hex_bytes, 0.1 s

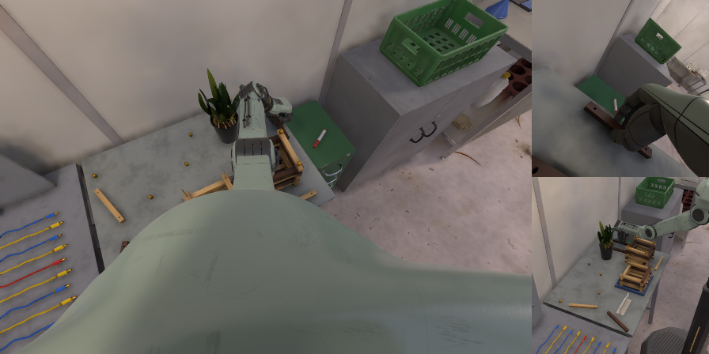R 49 856 694, 0 100 0, 87 0 48, 13, tips 21 43 148, 29 76 149, 5 74 147, -14 49 80. Base. Camera 878, 0 90 44, 100 0 0

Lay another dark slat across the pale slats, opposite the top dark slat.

800800800800800800FFF800800800800800800800800800800800800800800800
